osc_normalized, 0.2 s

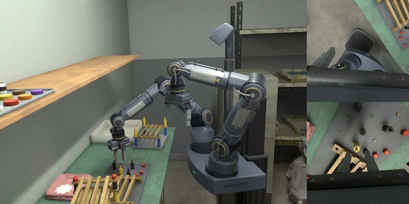R 554 -70 111, 0 -1 -100, -90 -44 1, 33. L 297 243 410, 0 0 -100, 50 -87 0, 110. Base. Camera 556 1429 793, -13 -96 -24, -99 14 -4

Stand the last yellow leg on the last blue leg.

[0.005, 0.020, -0.051, 0.000, 0.000, 0.000, 0.39, 0.000, 0.002, 0.000, 0.000, 0.000, 0.000, -1.00, 0.000, 0.000, 0.000]
